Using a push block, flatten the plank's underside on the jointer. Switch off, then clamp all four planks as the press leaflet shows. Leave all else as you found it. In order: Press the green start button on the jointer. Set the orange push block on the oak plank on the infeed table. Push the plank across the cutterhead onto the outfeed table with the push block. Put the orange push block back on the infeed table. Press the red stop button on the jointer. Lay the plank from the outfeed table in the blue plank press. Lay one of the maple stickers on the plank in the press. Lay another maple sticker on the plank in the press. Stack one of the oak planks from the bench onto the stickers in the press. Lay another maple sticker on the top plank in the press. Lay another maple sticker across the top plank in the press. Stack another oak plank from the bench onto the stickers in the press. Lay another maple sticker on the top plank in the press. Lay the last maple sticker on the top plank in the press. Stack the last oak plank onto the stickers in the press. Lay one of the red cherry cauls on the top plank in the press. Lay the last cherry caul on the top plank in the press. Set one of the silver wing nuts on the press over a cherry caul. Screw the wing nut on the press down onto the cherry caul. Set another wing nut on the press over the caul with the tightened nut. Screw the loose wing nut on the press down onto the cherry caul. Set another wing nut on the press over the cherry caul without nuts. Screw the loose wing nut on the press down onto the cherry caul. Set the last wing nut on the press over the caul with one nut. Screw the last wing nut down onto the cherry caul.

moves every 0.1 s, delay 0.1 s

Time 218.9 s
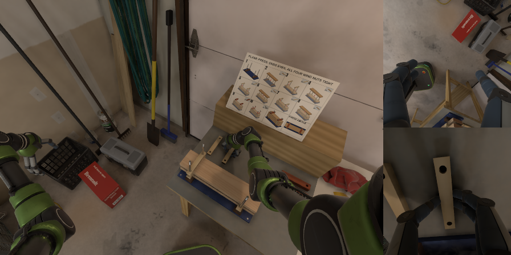C552 R557740387500600500582500443019t500481644i512517646m488517646e560644301 L345682346500600500508500600112t500565645i512436647m488436647e405641269

R500500499i500490497m500491497
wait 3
R500479502
R499459505501500500500
R497441509
R492434510502500500500
R486432510
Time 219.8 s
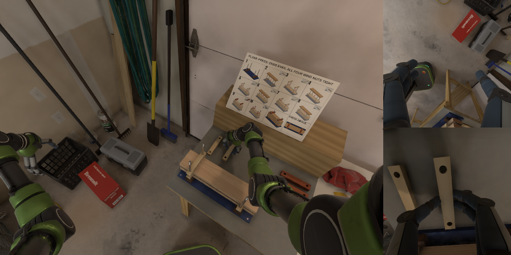C552 R556725389500600501582500443019t500481644i512517646m488517646e559647296 L345682346500600500508500600112t500565645i512436647m488436647e405641269

R480433507
R475435504
R471437499
R466439495499500500500
R463440491
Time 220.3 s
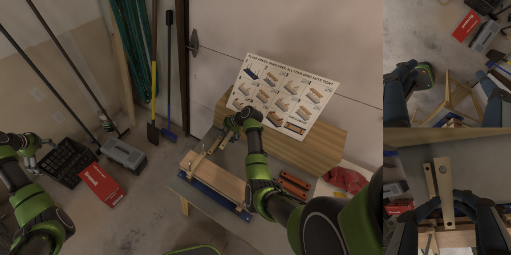C552 R547702391500600502582501443019t500481644i512517646m488517646e555648294 L345682346500600500508500600112t500565645i512436647m488436647e405641269

R461442488
R462446486498500500500
R472462488
R484478493
hold
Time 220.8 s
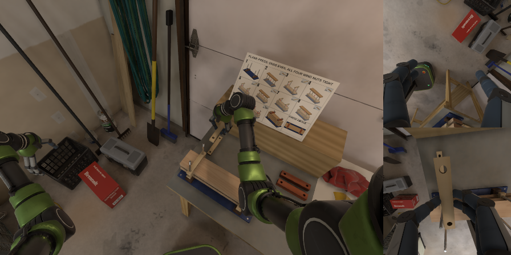C552 R533682388501600500582500443019t500481644i512517646m488517646e551648294 L345682346500600500508500600112t500565645i512436647m488436647e405641269

hold
R501499499500500501500
hold
hold
hold
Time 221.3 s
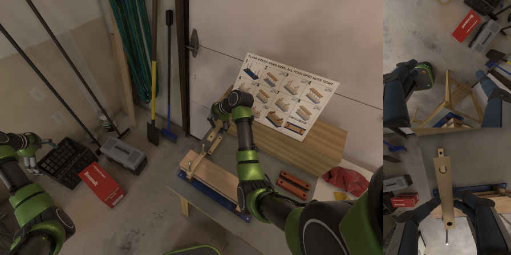C552 R532681387500600500582500443019t500481644i512517646m488517646e551648293 L345682346500600500508500600112t500565645i512436647m488436647e405641269

B495498500
B485494500
B474490500
B464486500
B455483501
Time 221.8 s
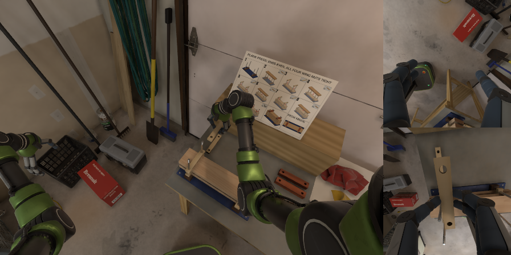C553 R533682386500600499582499443019t500481644i512517646m488517646e554648288 L346682344500600500508500600112t500565645i512436647m488436647e408641264

B448480501
B443478501
B440476500
B438476500
B439476500
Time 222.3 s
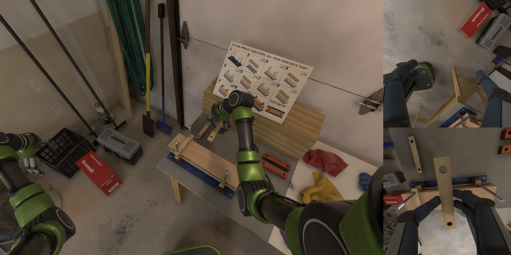C552 R532681387500600500582500443019t500481644i512517646m488517646e551648293 L345682346500600500508500600112t500565645i512436647m488436647e405641269

B441477501
B445478501
B451481501
B458484500
B467487500
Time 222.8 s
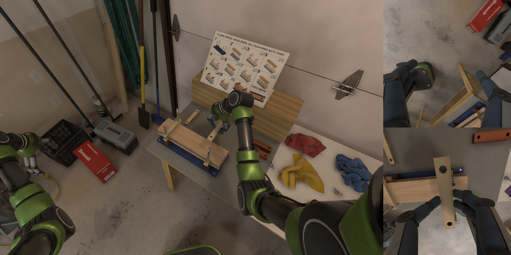C552 R532681388500600500582500443019t500481644i512517646m488517646e550648295 L344681347500600500508500600112t500565645i512436647m488436647e404641271

B477491500
B488495500
hold
hold
hold
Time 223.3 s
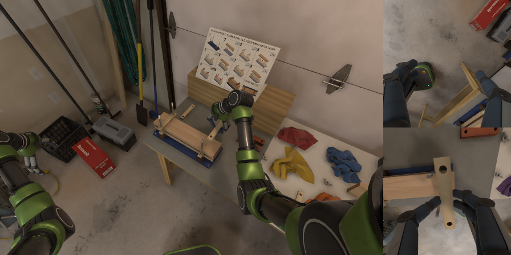C552 R532681388500600500582500443019t500481644i512517646m488517646e551648294 L345682346500600500508500600112t500565645i512436647m488436647e404641270

hold
hold
hold
hold
hold
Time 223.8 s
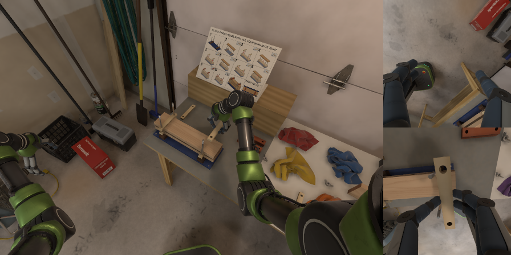C552 R532681387500600500582500443019t500481644i512517646m488517646e551648294 L345681346500600500508500600112t500565645i512436647m488436647e405641269

hold
hold
hold
hold
hold
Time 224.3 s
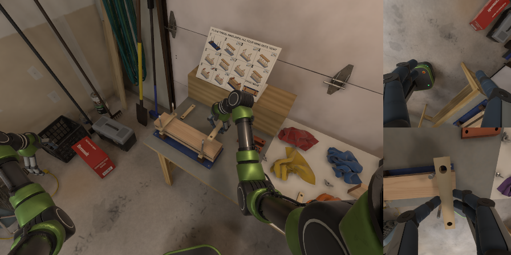C552 R532681387500600500582500443019t500481644i512517646m488517646e551648293 L345682346500600500508500600112t500565645i512436647m488436647e405641269

R500502497
R499504496
hold
hold
hold
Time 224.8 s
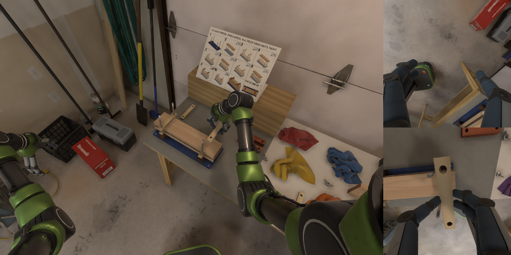C552 R532682386500600500582500443019t500481644i512517646m488517646e551649293 L345682346500600500508500600112t500565645i512436647m488436647e405641269

hold
R492501501
R484503503
R476504505500501500500t500510497i500489496m500490497
R475504505
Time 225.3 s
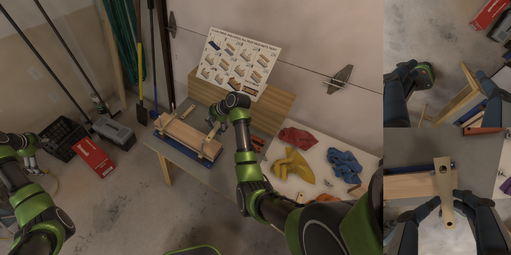C552 R528683387500600500582500443019t500481645i512517646m488517646e549648293 L345682346500600500508500600112t500565645i512436647m488436647e405641269

R482505503
R490508501
R497510499
R500511499
R501511499
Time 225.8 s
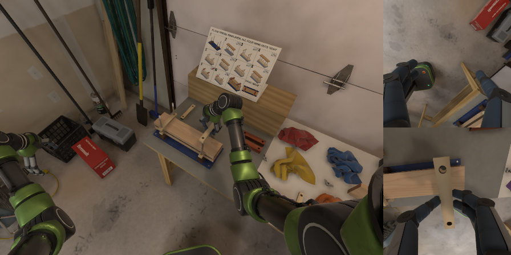C552 R523686388500600500582500442019t500480645i512516646m488517646e548648294 L345682346500600500508500600112t500565645i512436647m488436647e405641269

R501510499
R501509499
R500505499
hold
hold
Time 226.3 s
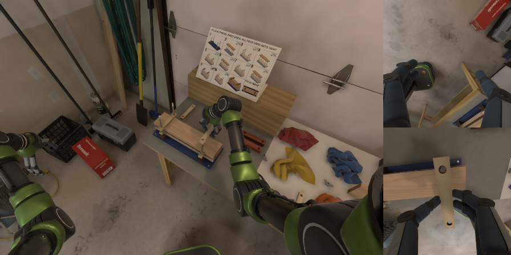C552 R523689388500600500582500442019t500480645i512516646m488517646e548648293 L345682346500600500508500600112t500565645i512436647m488436647e405641269

hold
R501512499
R501525499
R501537498502500503500
R502543498505500506500
R502545498506500508500
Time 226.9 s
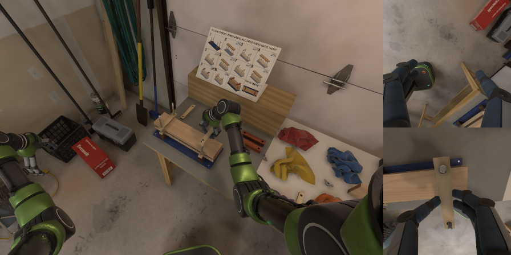C552 R523697389499600501582501443019t500480645i512516646m488517646e548649291 L345682346500600500508500600112t500565645i512436647m488436647e405641269

R502545497506500508500
R502541498505500506500
R501536498
R500524499
R500513499
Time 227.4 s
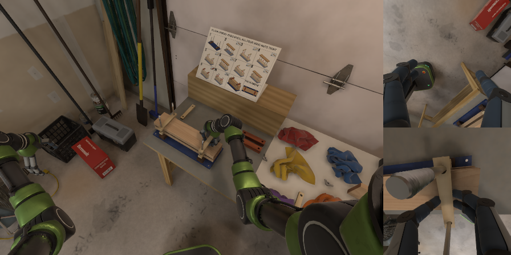C552 R523714388491599507581512443019t500480645i512516646m488517646e550650288 L345682346500600500508500600112t500565645i512436647m488436647e405641269

hold
hold
hold
hold
Rt500509498i500493498m500493498
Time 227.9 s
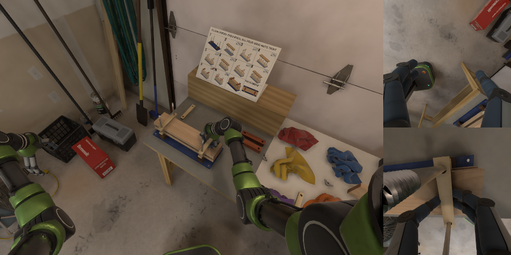C552 R523716389491599507581512443019t500480645i512516646m488517646e550650289 L345682346500600500508500600112t500565645i512436647m488436647e405641269

Rt500503499i500498499m500498499
Rt500499500i500501500m500501500
Rt500498500i500502500m500502500
Rt500497499i500503500m500503500
Rt500496499i500505500m500505500
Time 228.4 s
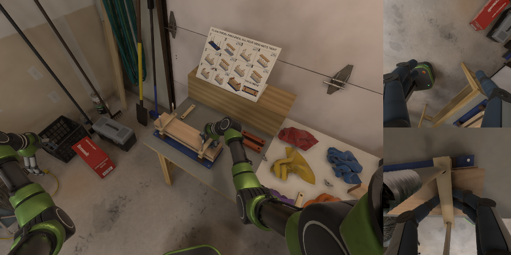C552 R523716388491599507581512443024t500477645i512518646m488518645e550650289 L345682346500600500508500600112t500565645i512436647m488436647e405641269

Rt500495500i500509501m500509501
Rt500497501i500510501m500510501
Ri500509501m500509501
Ri500508501m500508501
Ri500507501
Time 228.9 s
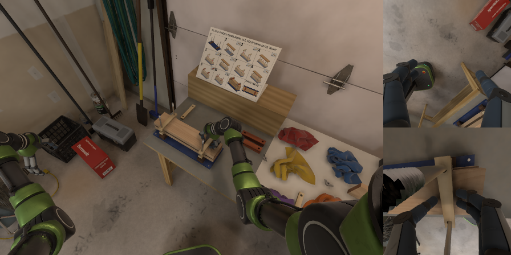C552 R523715389491599507581512443036t500473646i512527646m488527646e550650289 L345682346500600500508500600112t500565645i512436647m488436647e405641269

Rm500506502
R502498498m500505502
R502484498i500504502
R502467499
R501451500499500499500i500497500m500499500
R501444500498500497500i500495499m500496499
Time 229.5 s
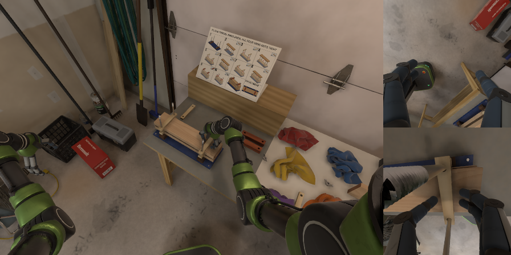C552 R523708388491599507581512443040t500473646i512531648m488531648e550651288 L345682346500600500508500600112t500565645i512436647m488436647e405641269

R500442499496500495500
R500441500496500494500
R500441500495500494500m500498500
R500445500495501494500i500499500
R500459500
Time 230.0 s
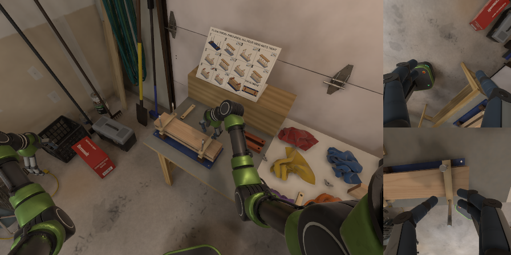C552 R523687388497600503582504443036t500473646i512527647m488527647e548648293 L345682346500600500508500600112t500565645i512436647m488436647e405641269

hold
R501490498499500499500
hold
hold
hold
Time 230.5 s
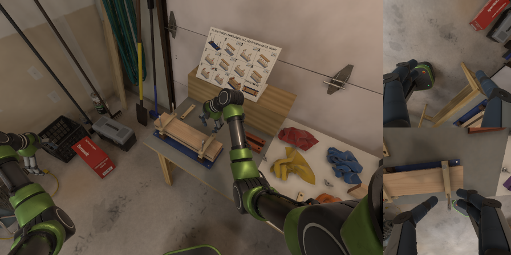C552 R523679388500600500582500442036t500473646i512526647m488526647e548647295 L345682346500600500508500600112t500565645i512436647m488436647e405641269

hold
B500498494
B500496484
B500493472
B500490461
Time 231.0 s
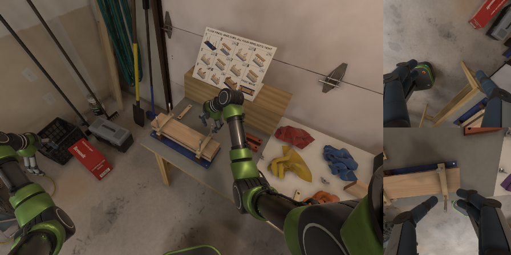C552 R524679388500600500582500442036t500473646i512526647m488526647e547647296 L346682346500600500508500600112t500565645i512436647m488436647e405641268

B499487450
R503500500 B499484441
B499482434
B499481429
B499481424
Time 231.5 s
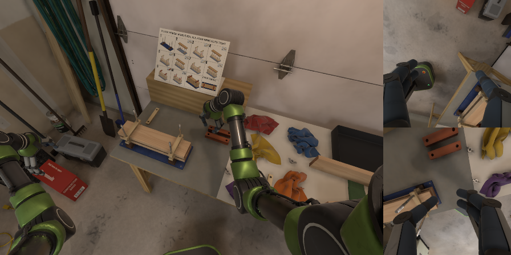C552 R523679388500600500582500442036t500473646i512526647m488526647e548647295 L345682346500600500508500600112t500565645i512436647m488436647e405641269

B499480421
B499479421
B498480422
B498481425
B499482429
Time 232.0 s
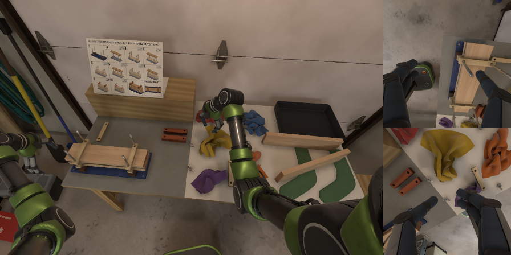C552 R523680388500600500582500442036t500473646i512526647m488526647e547647294 L345682345500600500508500600112t500565645i512436647m488436647e405641268

B500483436
B500485444
B499488454
B499491464
B500494474
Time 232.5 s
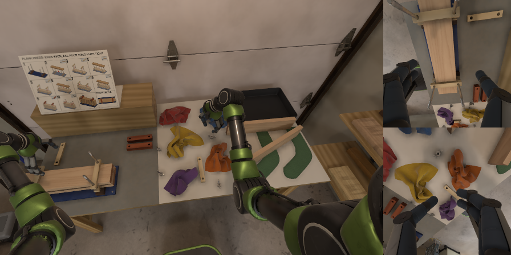C552 R523680388500600500582500442036t500473646i512526647m488526647e547647295 L344681345500600500508500600112t500565645i512436647m488436647e404641268

B500496486
hold
hold
hold
hold
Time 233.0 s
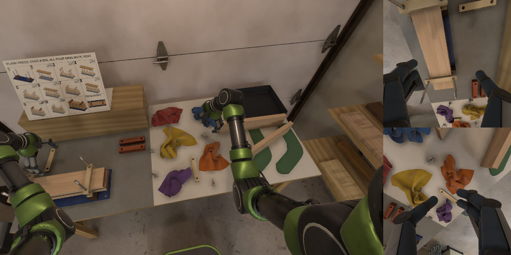C552 R523679388500600500582500442036t500473646i512526647m488526647e548647295 L345682346500600500508500600112t500565645i512436647m488436647e405641269

hold
hold
R523504507503503499500t500498500i500502500m500502500
R544509514506506497500
R563513519509508496500t500498500
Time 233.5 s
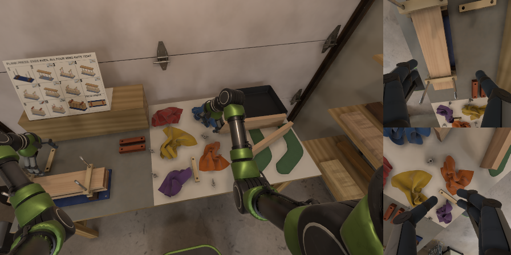C552 R528680390501600502580500440038t500472646i512527647m488527647e549647295 L345682346500600500508500600112t500565645i512436647m488436647e405641269

R571514519510509495500
R574514516510510494500
R575513513509510493500
R575512510509510492500
R575512507508509491500
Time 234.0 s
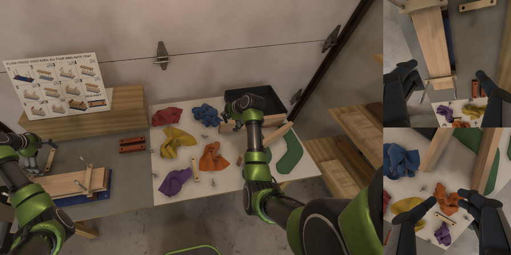C552 R556686397510599514572503431040t500471646i512528647m488528647e556649293 L345682346500600500508500600112t500565645i512436647m488436647e405641269

R575512503508509491500
R575511500508509491500
R576510496507509490500
R576509494507509490500
R575509490506509490500
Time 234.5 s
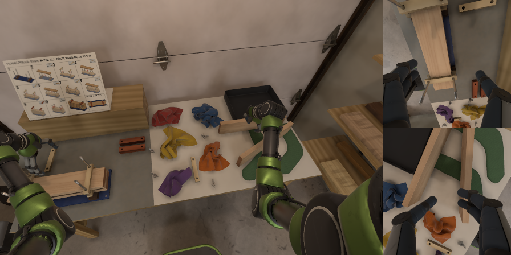C552 R586690398524595522563502423040t500471646i512528647m488528647e562650289 L345682346500600500508500600112t500565645i512436647m488436647e405641269

R571509488506509490500
R552507489
R530503493502504495500
hold
hold
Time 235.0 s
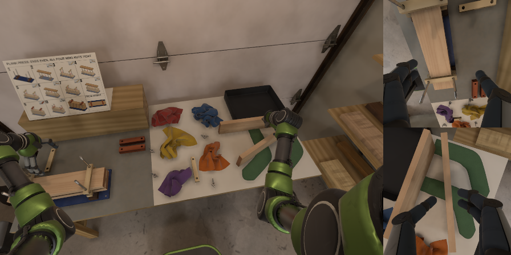C552 R605693395534591524557500418040t500471646i512528647m488528647e566650287 L345682346500600500508500600112t500565645i512436647m488436647e405641269

hold
hold
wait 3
R499499499
hold
hold
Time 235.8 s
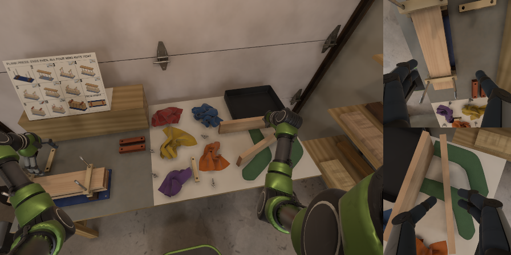C552 R605693395535591524557500418040t500471646i512528647m488528647e566650286 L345682346500600500508500600112t500565645i512436647m488436647e405641269

hold
hold
R502519500
R503538501
R505554502
R505557503
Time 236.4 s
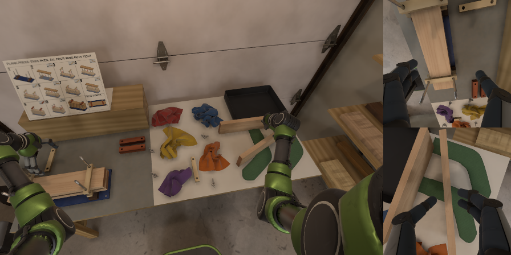C552 R606702396535591524557500418040t500471646i512528647m488528647e566650287 L345682346500600500508500600112t500565645i512436647m488436647e405641269

R504552501501501500500
R502544500
R501537499
R501531499
R500522498500500500500
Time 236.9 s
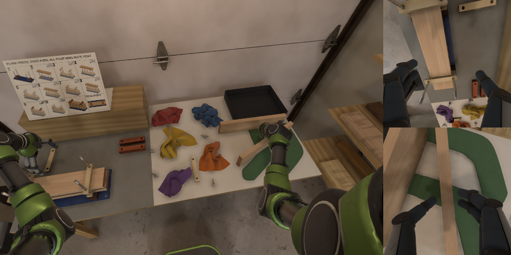C552 R607721396535591524556500417040t500471646i512528647m488528647e567649290 L345682346500600500508500600112t500565645i512436647m488436647e405641269

hold
hold
hold
hold
Rt500505500i500496500m500495500
Ri500495500
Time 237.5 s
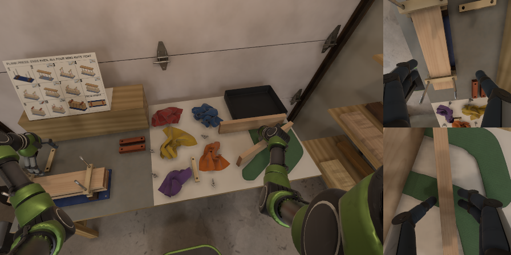C552 R607723396535591524556500417038t500472646i512527647m488527647e567648290 L345682346500600500508500600112t500565645i512436647m488436647e405641269

Rt500505500i500495500m500495500
Rt500505500i500495500m500495500
Rt500505500i500495500m500495500
Rt500505500i500495500m500495500
Rt500505500i500495500m500495500
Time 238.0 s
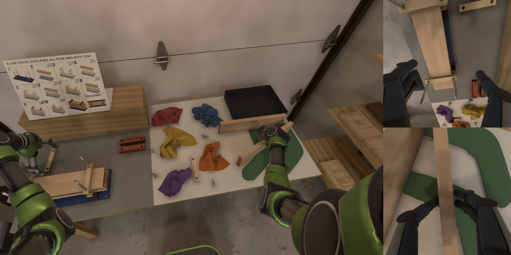C552 R607723396535591524556500417023t500480646i512519647m488519647e567648290 L345682346500600500508500600112t500565645i512436647m488436647e405641269

Rt500500499i500495500m500494500
Rt500507497i500495498m500495498
Rt500520491i500486494m500485494
Rt500531484i500478490m500477489
Rt500533481i500476488m500475487
Rt500532482i500475488
hold
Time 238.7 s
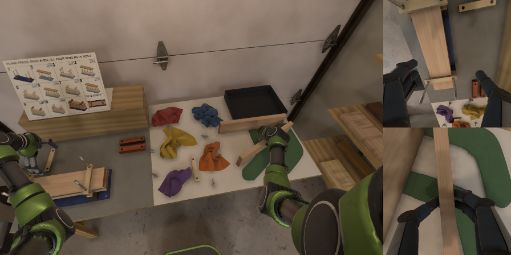C552 R607723396535591524556500417017t500483644i512517646m488517646e567648290 L345682346500600500508500600112t500565645i512436647m488436647e405641269

Rt500531483m500474488
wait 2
R501476499 L513497497504502494500t500501500i500499500m500499500
R500453499 L527495497508505487500
R501431500 L542495499510508483500i500499500m500499500
R499421498 L550495502511511482500
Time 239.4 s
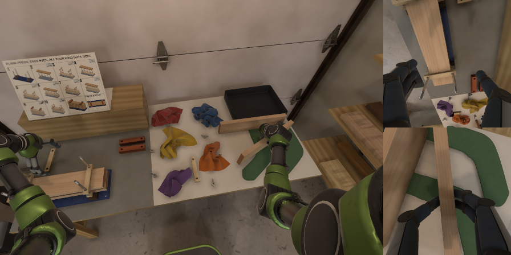C552 R606713396534591524556500417017t500483644i512517646m488517646e566649287 L351681345510599506512493599114t500566645i512435647m488435647e406642266

R496420500502499499500 L555495505512513482500
R491423503504496499500 L557494507512515483500
R477431505505493500500 L558493508512516484500
R463439505506489500500 L559492509512517485500
R449450503506487502500 L560491508513518487500
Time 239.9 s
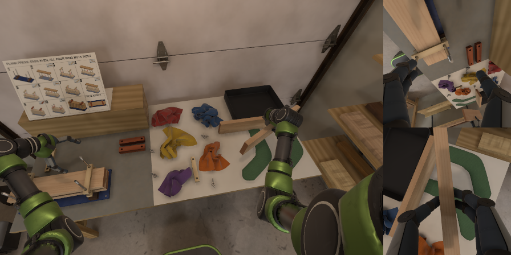C552 R601685398533590530561504421017t500483644i512517646m488517646e565650286 L374678349534593516528474592114t500566645i512435647m488435647e411646263

R439460500506485503500 L560491507513519488500
R434468497505484504500 L561490507514519489500
R431475495505484505500 L561490506514519489500
R430480492504483506500 L562489506514519490500
R429484490504483506500 L562489506514519490500
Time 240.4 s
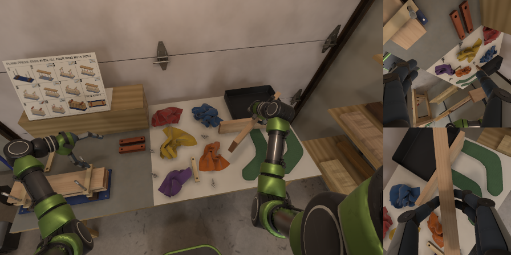C552 R575673398521588542576512436017t500483644i512517646m488517646e559652283 L399675353552583521544453576114t500566645i512435647m488435647e418649262

R429486486503483507500 L563488505515519490500
R429487484503483507500 L564488504515519491500
R430489481502482507500 L565488502515519491500
R431490479502482507500t500530484m500474487 L565488501516518491500
R431491475502482507500 L566488500516518491500
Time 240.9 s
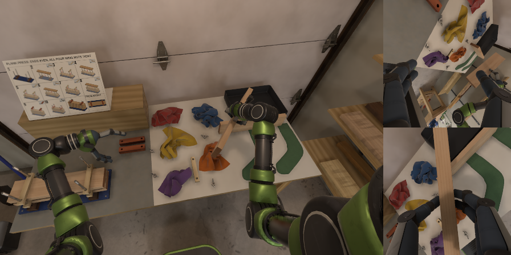C552 R547669392502588547587521456017t500483644i512517646m488517646e555654277 L425670355567571522554434552114t500566645i512435647m488435647e425651261

R432491473502482508500 L567488498516517490500
R433491470502482508500 L569487496516517490500
R435492468502482509500 L570486494516517490500
R436491465501482509500 L571486492516516490500
R438492462501482509500 L567487491516515490500
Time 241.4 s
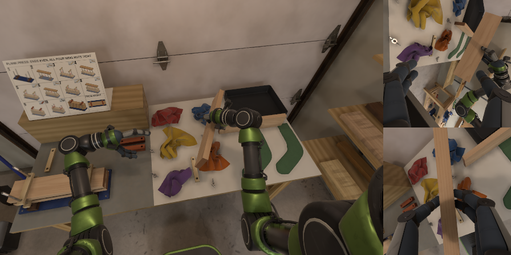C552 R520667382482586547592531479017t500483644i512517646m488517646e551656271 L452665354580558519554419523114t500566645i512435647m488435647e432653260

R439491460501482509500 L549491492511511492500
R441492458501482509500
R442491456501482509500 L511497497503503497500
R444491453500481510500
R446490450500481510500
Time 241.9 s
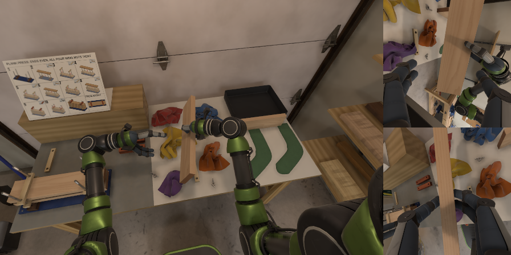C552 R496664366461582541591542502017t500483644i512517646m488517646e550657264 L465663352585550516549413509114t500566645i512435647m488435647e435653259

R451491451500482510500
R466492463500487507500
R482494478500493505500
hold
Rt500530485i500474487m500473487
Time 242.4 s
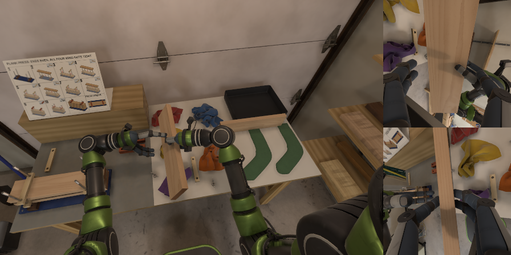C552 R482662353448579533585550516017t500483644i512517646m488517646e550658259 L465662352585550516549413509114t500566645i512435647m488435647e435653260

hold
hold
L500499498
hold
L500499497
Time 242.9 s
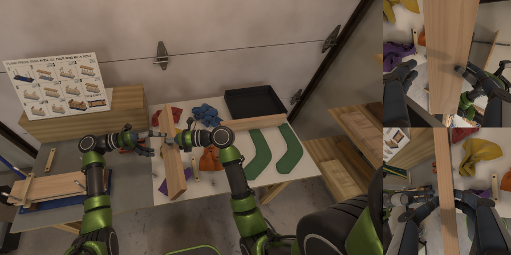C552 R482662353448578533585550516017t500483644i512517646m488517646e550658259 L465662352585550516549413509114t500566645i512435647m488435647e435653259

L500499497
hold
hold
hold
L514507502499499500500
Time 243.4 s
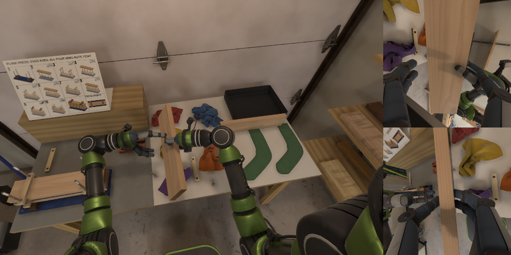C552 R482662353448578533585550516017t500483644i512517646m488517646e550658259 L465662352585550516549413509114t500566645i512435647m488435647e435653259

L527514506498498500500
L531517507
L526514505
L520511503
L516508502
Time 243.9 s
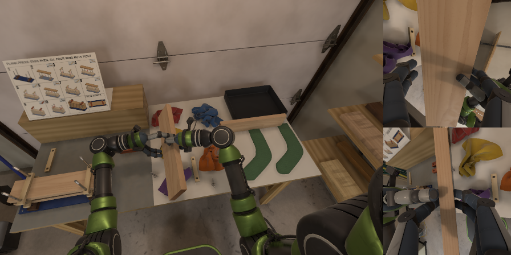C552 R482662353448578533585550516017t500483644i512517646m488517646e550658259 L474668354585550516549413511114t500566645i512435647m488435647e437654259

L510505500
hold
L502501499500500500500
L501500499
hold
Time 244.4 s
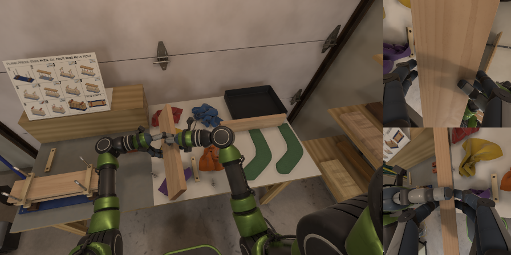C552 R482662353448578533585550516017t500483644i512517646m488517646e550658259 L477669355585550516549413512114t500566645i512435647m488435647e438654259

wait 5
L501499499t500494500i500505500m500505500
hold
Lt500495500i500505500m500505500
Lt500495500i500505500m500505500
L500499499t500495500i500505500m500505500
